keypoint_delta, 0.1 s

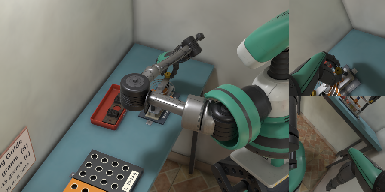R 466 1430 1321, 0 100 1, -99 0 17, 96, tips 15 -12 123, 21 106 124, 4 106 125, -12 107 122, -28 104 102. L 94 1204 1361, 0 100 1, 83 0 -55, 24, tips 15 -27 125, 24 -66 125, 7 -67 125, -10 -40 66, -22 -38 59. Base. Camera 2123, 0 70 71, 100 0 0

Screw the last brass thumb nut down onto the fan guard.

R500500500t500500500m500500500r500500500l500500500 L502500500485501513510501483t500495500i500504500m500503500r500500501l500500500 B500500500
